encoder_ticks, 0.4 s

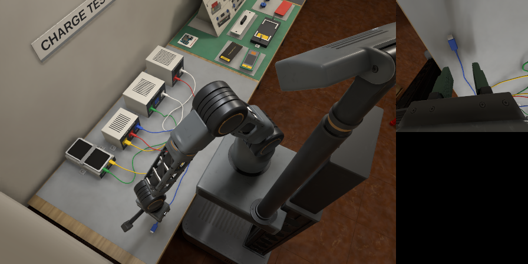R joints -59 29 120 -1 31 -24, 262 332 81, 1 0 -100, 99 -12 1, 40. Torso joints 541. Base. Camera 41 520 1050, 22 -48 -85, -88 -47 4
1379,2383,3412,2041,2396,1778,40,541,0,0,2048

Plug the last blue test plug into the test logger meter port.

1347,2454,3381,2048,2351,1732,40,541,0,0,2048
